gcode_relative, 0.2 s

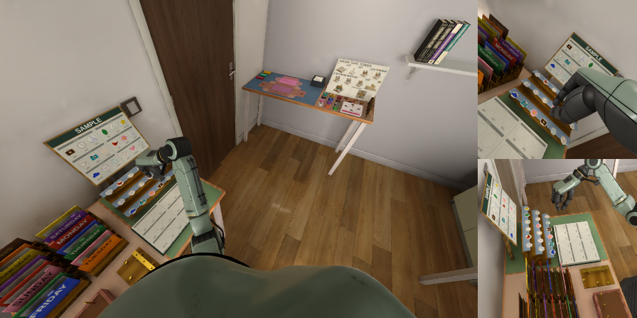R 658 18 235, 18 16 -97, 77 59 24, 0, tips 20 44 149, 22 68 150, 8 53 90, -14 48 80. Base. Camera 95 -45 819, 55 -38 -75, -57 -82 0

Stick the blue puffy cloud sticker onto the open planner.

G91 G1 X0.1 Y0.0 Z-18.2
